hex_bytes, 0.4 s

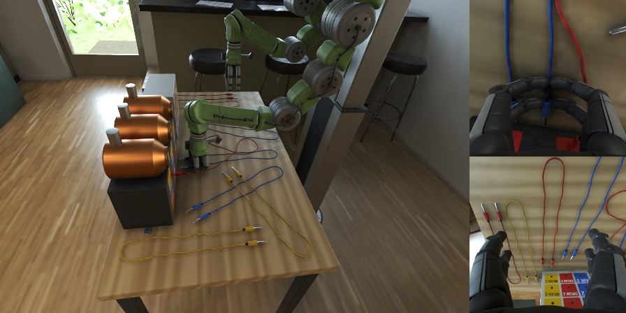R 18 485 1096, 0 100 0, 13 0 -99, 126, tips 18 -74 147, 18 74 147, -18 74 147, -18 -74 147. L -104 675 695, -3 100 -1, 35 0 -94, 1, tips 19 10 130, 18 -7 131, -18 -15 130, -18 13 130. Base. Camera 672, 4 66 75, 100 -6 0

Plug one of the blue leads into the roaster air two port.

800800800800800800000800800800800800800800800800800800800800800800800800800FFF8007AF7CC8008837A780089A7AE8007657BB800800800
